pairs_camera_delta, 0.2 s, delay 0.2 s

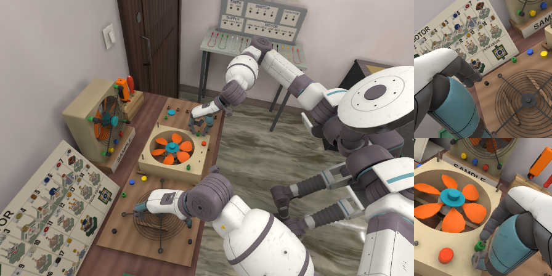R -38 -29 1041, -15 75 64, -98 -22 3, 12, tips 22 35 153, 23 81 155, 8 54 92. L -127 239 683, -11 66 74, 98 21 -3, 119, tips 22 14 152, 30 -130 154, 6 -130 154. Base. Camera 1697, 11 -66 -74

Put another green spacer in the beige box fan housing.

R: position x=-28 y=-49 z=-6 rotation rx=+0.2 ry=+0.2 rz=-0.2 grip=+2 thumb thumb_x=+0 thumb_y=-2 thumb_z=+0 index index_x=+0 index_y=+1 index_z=+0 middle middle_x=+0 middle_y=+0 middle_z=+0 | L: position x=+0 y=+0 z=+0
